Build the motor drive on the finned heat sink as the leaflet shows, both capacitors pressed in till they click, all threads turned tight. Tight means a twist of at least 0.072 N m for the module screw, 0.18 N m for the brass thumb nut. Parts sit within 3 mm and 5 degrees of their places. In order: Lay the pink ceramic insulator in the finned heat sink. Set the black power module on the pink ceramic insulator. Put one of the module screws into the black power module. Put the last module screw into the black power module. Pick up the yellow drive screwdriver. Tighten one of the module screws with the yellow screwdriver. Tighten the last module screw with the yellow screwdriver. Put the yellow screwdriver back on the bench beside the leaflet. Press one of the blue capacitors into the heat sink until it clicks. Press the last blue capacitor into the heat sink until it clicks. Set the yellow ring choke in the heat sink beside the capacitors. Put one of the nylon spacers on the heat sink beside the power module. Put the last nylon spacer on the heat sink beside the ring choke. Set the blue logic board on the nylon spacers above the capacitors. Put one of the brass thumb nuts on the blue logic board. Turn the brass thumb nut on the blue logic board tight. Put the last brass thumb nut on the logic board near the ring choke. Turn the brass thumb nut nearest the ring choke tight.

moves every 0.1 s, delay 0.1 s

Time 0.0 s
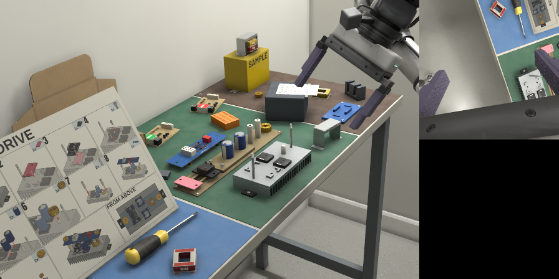C528 R538600464443582494436461566110e579590549

hold
R497503503499502500500e508499503
R492507508498505501491e520497506
R482513517497510503500e525503510
R473520526495515504492
R466526533493519505500
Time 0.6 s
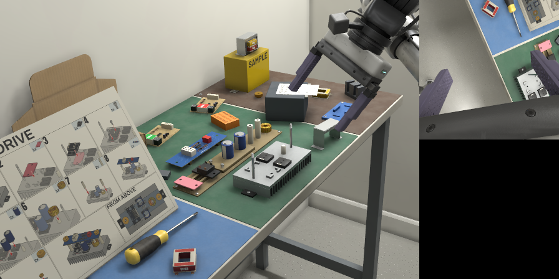C528 R533604469441581497444461573094e586590551

R464528536493521505493
R463528536493522506500
R463528536493523506493e507517507
R463529537492523506500e503520506
R463529537492522506493
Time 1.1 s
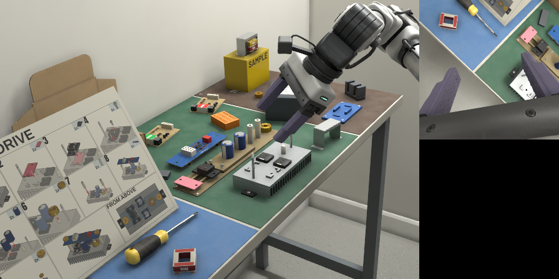C528 R515619487436576511479469593079e593599556

R464528537493522506500
R464528537493522506492
R464529537493522505500
R463529537492522505493
R463528536493523506500
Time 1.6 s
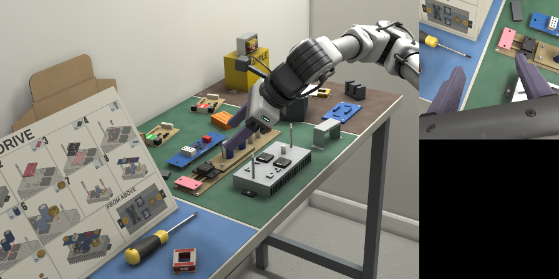C528 R496634506436572526518481596058e592608558

R464529536493523506493
R465529536493522506500
R466530535493521506500
R471531529494517505500
R479533520496513503500
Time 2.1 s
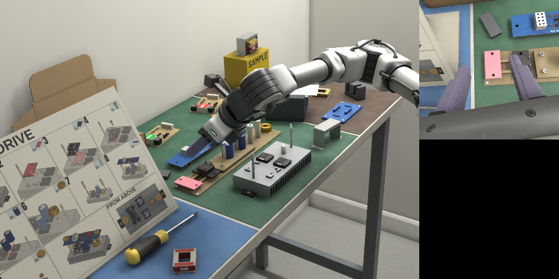C528 R479649524442571541554496584050e583617557

R489529511498507502500
R495522504499503501497
R499512501500501501497
R500505499500500500497
R500501499500500500497
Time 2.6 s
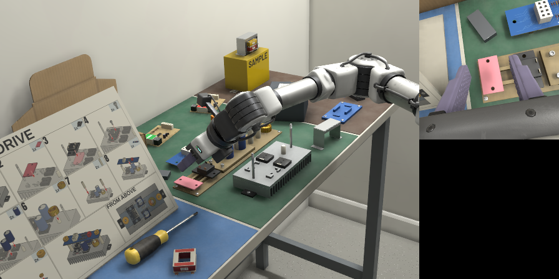C528 R474660528444570544562500578047e580625556

hold
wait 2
R499503500
R497507501
R495512501500499500500
R494516501
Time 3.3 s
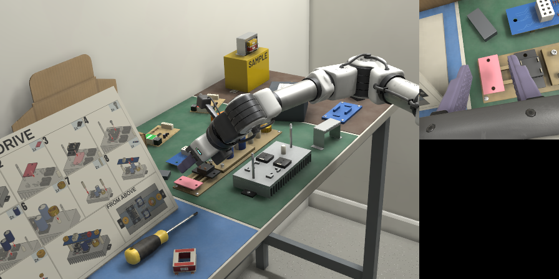C528 R474662528444571544562500578047e579626556

R495517500
R497516500
R499514500
R499512500
R500508500
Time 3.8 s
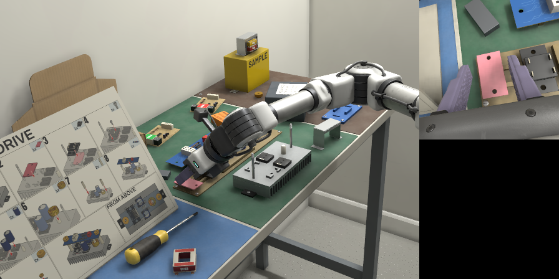C528 R472669528444571543561500579047e578630555

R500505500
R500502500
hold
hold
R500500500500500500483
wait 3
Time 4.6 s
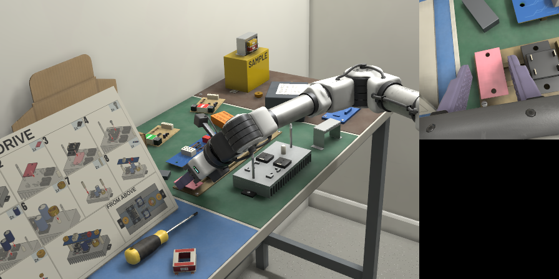C528 R472672528444571543561500579047e578632555

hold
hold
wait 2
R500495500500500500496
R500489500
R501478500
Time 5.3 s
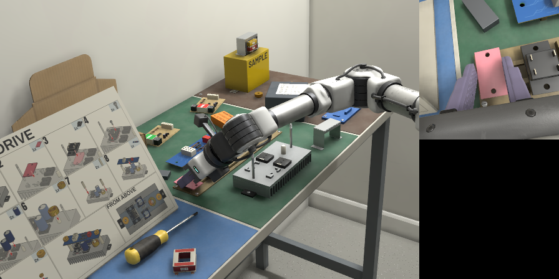C528 R472672528444571543561500579033e578631555

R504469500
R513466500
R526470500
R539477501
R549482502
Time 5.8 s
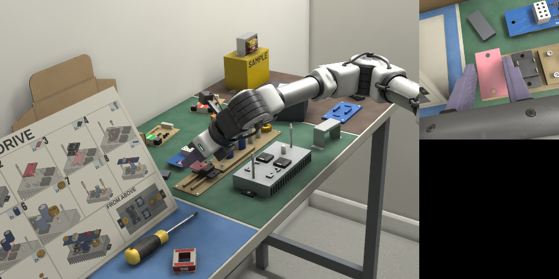C528 R477658528444570543561500579033e582625557

R554485502500500499500
R555486501
R553488501
R550492501
R539504501
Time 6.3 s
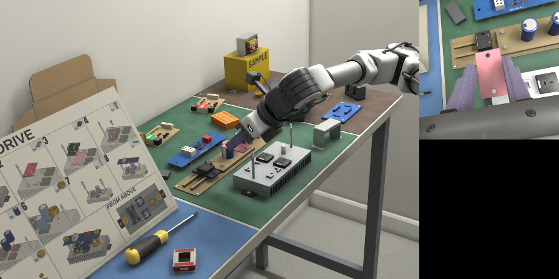C528 R503649529444571543561500579033e604622561

R526517501
R512529501
R504535500
R501530499
R500519499
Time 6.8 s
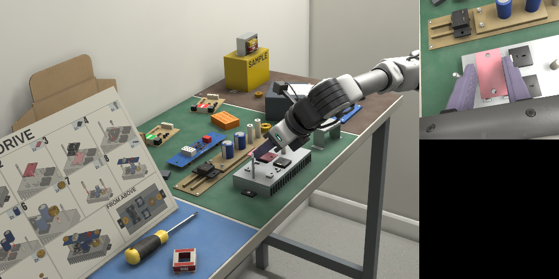C528 R515658530444571543561500579033e617628561

R500509500
hold
hold
hold
R500502500500500501500
R499504500
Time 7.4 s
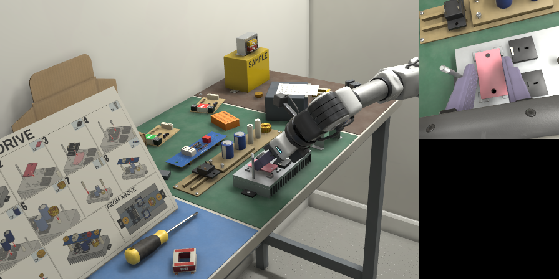C528 R515663529444571543561500579033e617631561

R499506500501500502500
R499507501
R500506501
R500504501
hold
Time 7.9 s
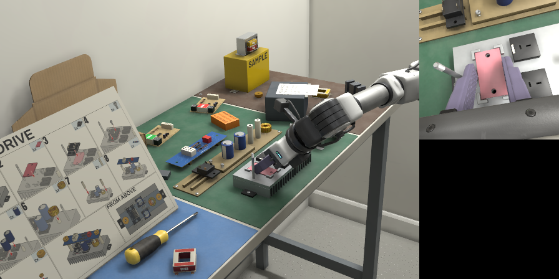C528 R515666530443569544561500579033e618633561

R500502500
hold
hold
R500500500500500500500
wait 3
R500500500500500500510
R500500500500500500506
hold
hold
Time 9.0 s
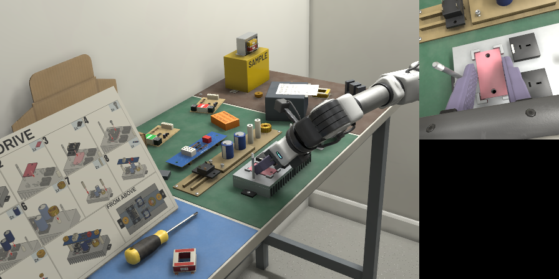C528 R515666530442569544561501579033e618633561

R500499500
R500496500
R500489500
R500477500
R498467500
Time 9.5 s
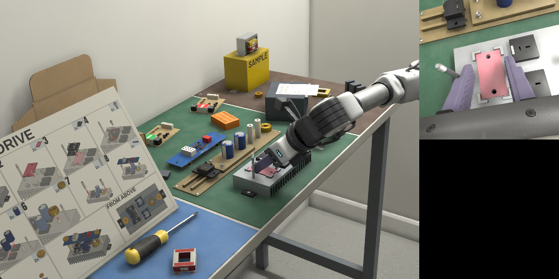C528 R515664530442569544561501579039e618632561

R495464501499500499500
R487470504498500498503
R474483507497500496500
R463496511496500495506
R455506514496500494500
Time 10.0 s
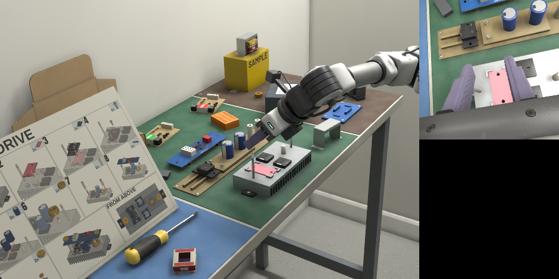C528 R511650531444571543561501579039e611624562

R452511515495500493500
R453514514495500493500
R459517512496500495503
R471522509497500497500
R483524506498500498500
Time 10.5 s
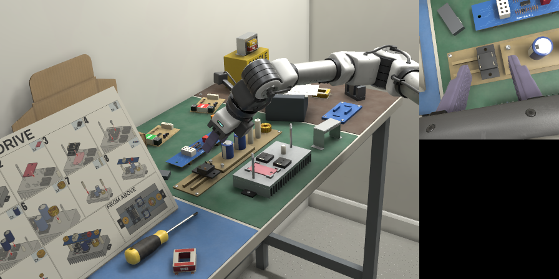C528 R487655538454581536561500579048e592624559

R493520502
R498514500
hold
R500502500
hold
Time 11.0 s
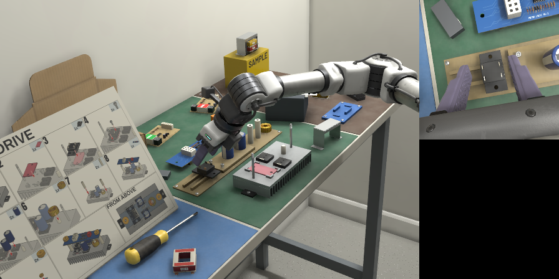C528 R482664539455583534561500579048e589627559

hold
R501503500
R501505500
R501509500
R500511500
R500512500
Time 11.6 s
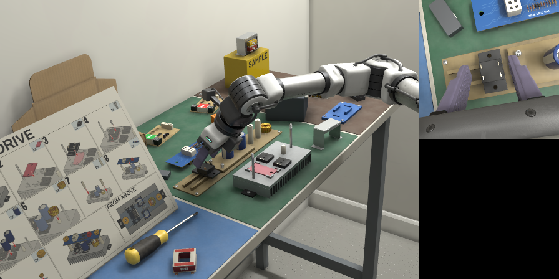C528 R482666539455583534561500579048e589629559

R500511500
R500509500
R500506500
hold
hold
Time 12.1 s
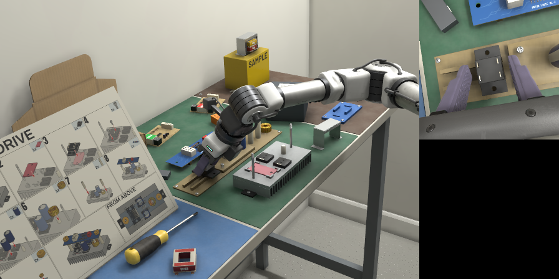C528 R482671539455583534561500579048e589631559

R500500500500500499478
hold
hold
hold
hold
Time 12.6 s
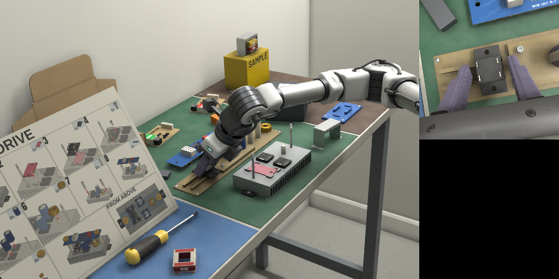C528 R482671539456583534561500579039e589631558

hold
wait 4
R500496500
R500491500
R500481500
R502472500
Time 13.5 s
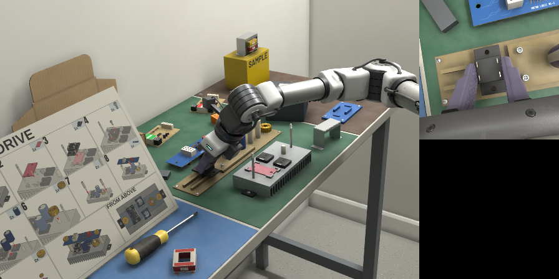C528 R482670539456583534561500579031e589630559

R508467498
R517468494
R529472491
R539478488
R545481487
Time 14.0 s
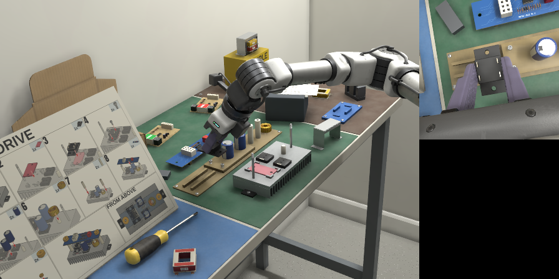C528 R489655537456583534561500579031e593623560

R546484486
R544488487
R539494488500500499500
R528506492
R516519495
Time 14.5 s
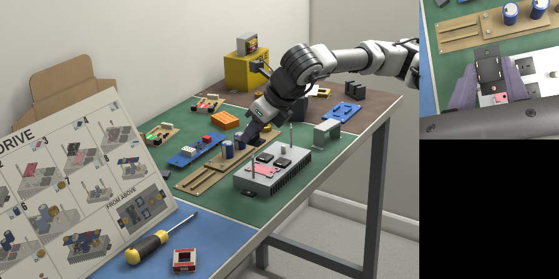C528 R511647531455583535561500579031e608620562

R507530498
R502532499
R501526500
R500517500
R500508500
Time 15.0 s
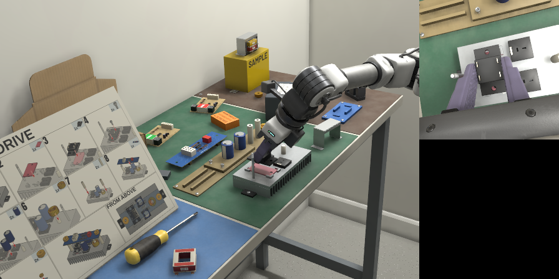C528 R515659529456583535561500579031e613627562

hold
hold
hold
R500501500
R500504500
R500506499
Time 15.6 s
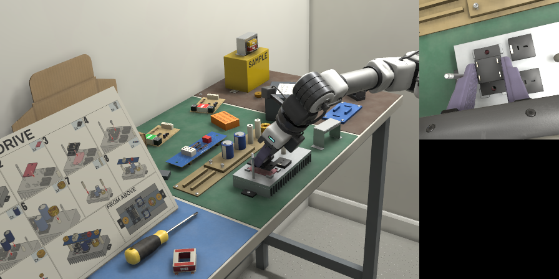C528 R515662529456583535561500579031e613628562

R501507499499500500500
R500506500
R500504500
R500502500
hold
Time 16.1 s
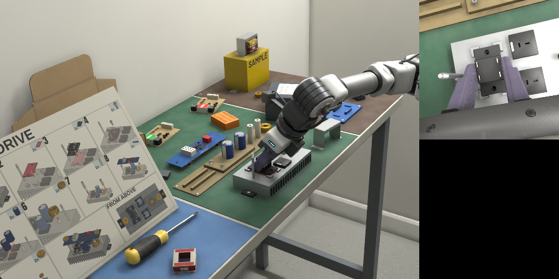C528 R515665529456583534561500579031e614630561

hold
R500500500500500500510
R500500500500500500507
hold
hold
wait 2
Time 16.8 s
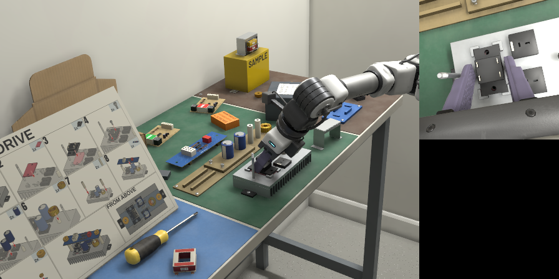C528 R516665529456583534561500579038e614630561

hold
R500497500
R500491500
R500481500
R500471500
R499464500500500499500
R496463502499500498497
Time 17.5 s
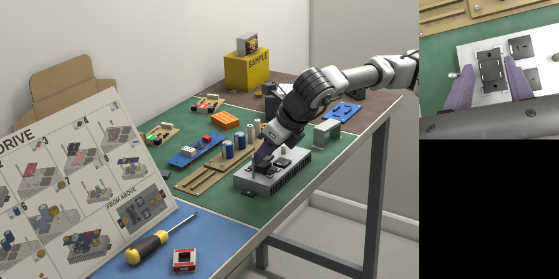C528 R516658529456583534561500579038e613626562

R488476508496500495500
R480493514494500492500
R471512521491500488500
R466524525489500485492
R463529526487500484500
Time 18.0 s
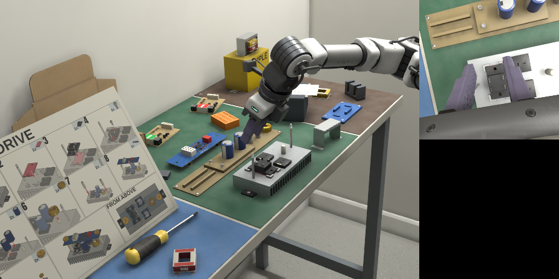C528 R508650534466590526561500579035e604619561

R463529526488500484496e456511492
R464528525488501485500
R466527524489501486500
R474521519492500489500
R483514512495500493500
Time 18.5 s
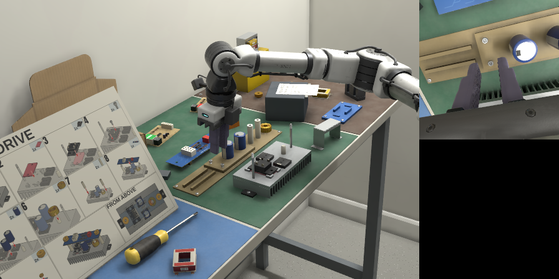C528 R492663546491599507561500579023e581623556

R492506506498500497500
hold
hold
hold
R500503500
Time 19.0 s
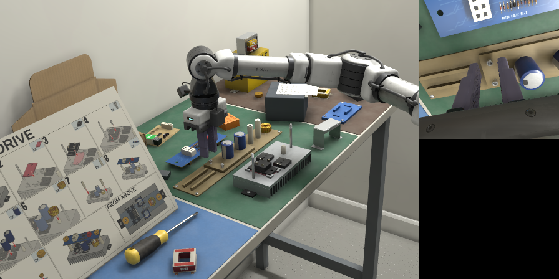C528 R485668550500600500561500579023e574624554

R500506500
R501510500
R501512500
R500511500
R500507500
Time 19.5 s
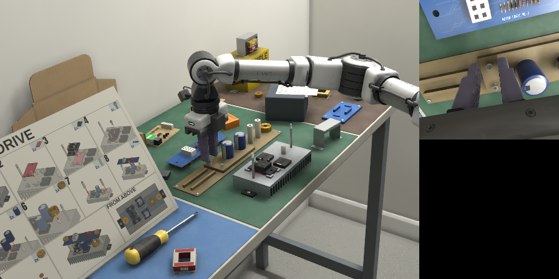C528 R486672550500600500561500579023e575625554

hold
hold
R500500500500500500477
hold
hold
hold
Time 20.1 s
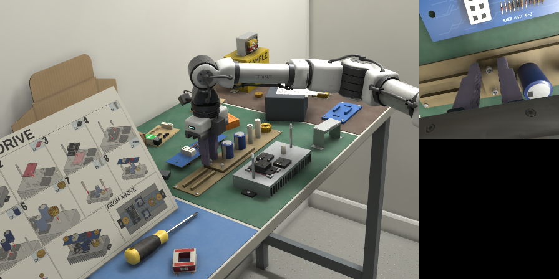C528 R486673550500600500561500579015e575626554

hold
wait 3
R500496500
R501492499
R508486495
R517482489
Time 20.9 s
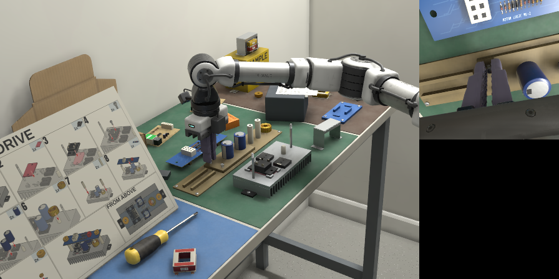C528 R486672550500600500561500579008e575626554

R529482480
R538485473
R543489470
R542490471
R533493477e528467505
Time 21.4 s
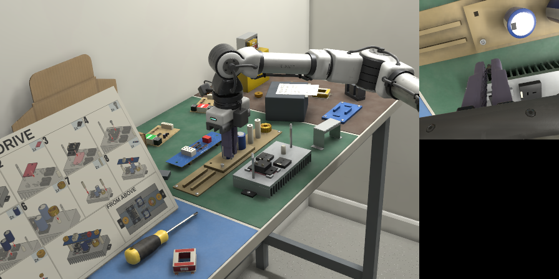C528 R501664540499600501561500579008e587623558

R523495485e520464502
R512497493
hold
hold
hold
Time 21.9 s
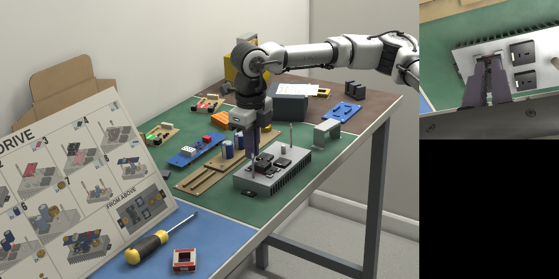C528 R511661533499600500561500579008e596614560

hold
R500502500
R500504500
R500506499
R500507499
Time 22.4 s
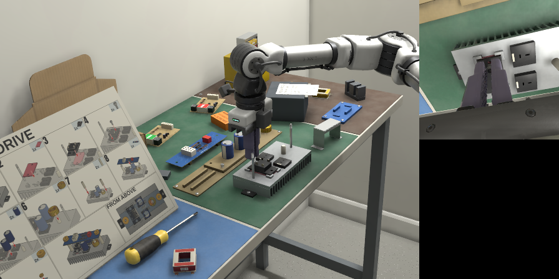C528 R511662533499600500561500579008e596615560

R500508499
R500508500
R500507500
hold
R500508501
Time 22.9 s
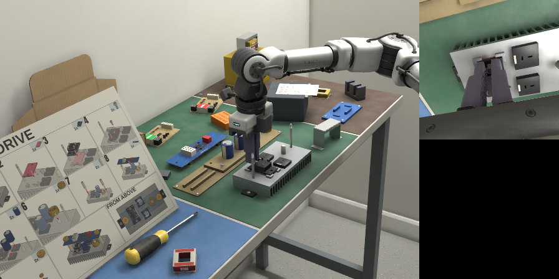C528 R511664532499600500561500579008e596616560

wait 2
R500505500500500499500
R500502500
R501499501
R501498501
R501497501
hold
